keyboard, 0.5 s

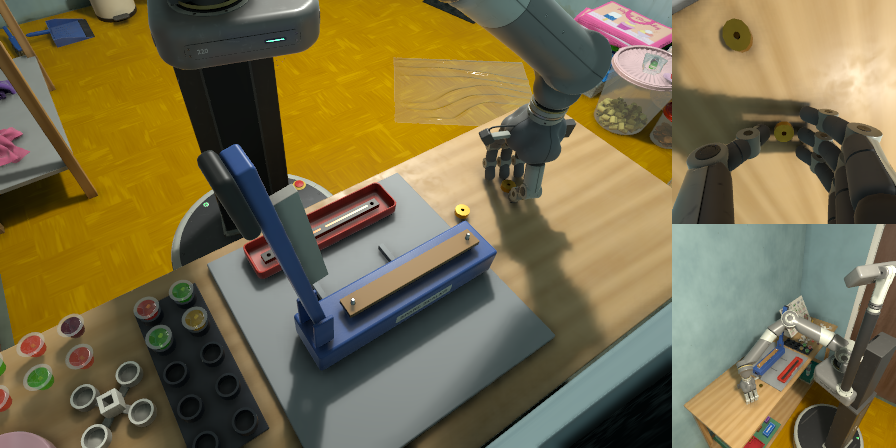R 347 661 606, 0 100 5, -12 -5 99, 37, tips 0 -31 175, 30 29 178, 0 29 178, -30 29 178. Base. Camera 686, 0 80 60, 100 0 0

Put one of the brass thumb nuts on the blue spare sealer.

> x28 thumb 0 6 -2 index 0 -3 -1 middle 0 -3 -1 ring 0 -3 -1
